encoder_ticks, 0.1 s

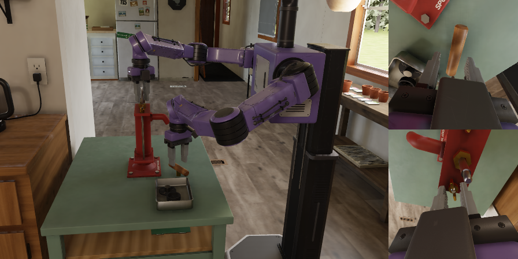R joints 92 13 101 65 -48 -126 -23, 585 -45 277, 0 0 -100, 87 49 0, 26. L joints 67 34 94 105 -79 -105 49, 444 83 66, 1 1 -100, -82 -58 -1, 46. Torso joints 731. Base. Camera 453 1287 616, -5 -94 -33, -100 5 2
3098,2200,3194,2789,1502,612,1788,26,2806,2440,3120,3243,1155,858,2604,46,731,0,0,2048

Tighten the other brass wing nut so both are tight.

3098,2199,3194,2788,1502,612,1788,0,2806,2440,3121,3243,1155,858,2603,46,731,0,0,2048
